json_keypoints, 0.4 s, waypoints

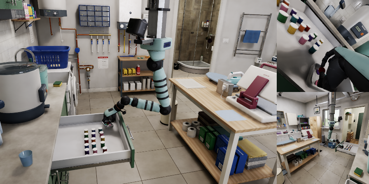R 225 -266 38, 1 -21 -98, 79 -59 14, 7, tips 15 29 109, 22 58 110, 5 44 67, -12 42 60, -27 39 54. Base. Camera 1293 689 872, -79 -50 -37, -55 84 4
{"arm": {"points": [223.7, -240.6, 155.8, 214.6, -257.6, 36.6, 236.0, -273.6, 40.3], "thumb": [15.4, 28.8, 108.7], "index": [21.8, 57.9, 110.4], "middle": [5.0, 43.7, 67.2], "ring": [-11.6, 41.7, 60.2], "little": [-27.4, 38.8, 54.2]}, "base": [0.0, 0.0, 0.000]}

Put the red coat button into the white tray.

{"arm": {"points": [219.1, -244.3, 143.9, 211.1, -261.6, 25.0, 227.0, -273.5, 27.3], "thumb": [16.3, 33.0, 107.4], "index": [21.8, 54.1, 108.5], "middle": [5.0, 43.7, 67.3], "ring": [-11.6, 41.7, 60.3]}, "base": [0.0, 0.1, 0.000]}
